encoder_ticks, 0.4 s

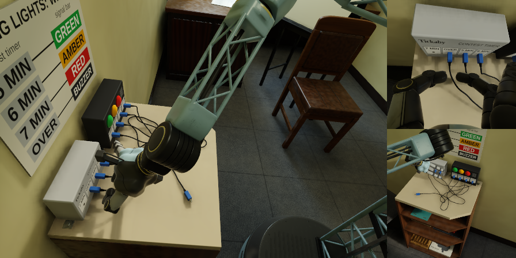R joints 29 79 51 102 45 -45 2, 849 99 65, 59 2 -81, 14 -99 9, 18, tips 0 -21 158, 30 122 159, 0 19 160, -30 125 157. Torso joints 657. Camera 625 364 628, 7 -70 -71, -97 -21 11
2381,2947,2624,3207,2556,1538,2072,18,0,-21,158,30,122,159,0,19,160,-30,125,157,657

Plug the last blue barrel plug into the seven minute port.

2434,2909,2590,3266,2489,1672,1976,18,0,-22,158,30,126,156,0,19,160,-30,126,156,657
